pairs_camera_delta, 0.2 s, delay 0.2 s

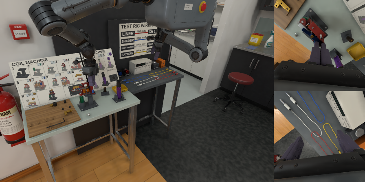R 146 -303 1343, -21 77 60, -17 -63 76, 94. L -278 -46 991, -5 85 52, 36 -47 81, 6. Base. Camera 1523, 5 -86 -51

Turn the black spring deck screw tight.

R: position x=+0 y=+0 z=+0 | L: position x=-6 y=+3 z=-4 rotation rx=-2.7 ry=+41.9 rz=+25.2 grip=-6 | base forward=+0 left=+0 turn_left=+0.0
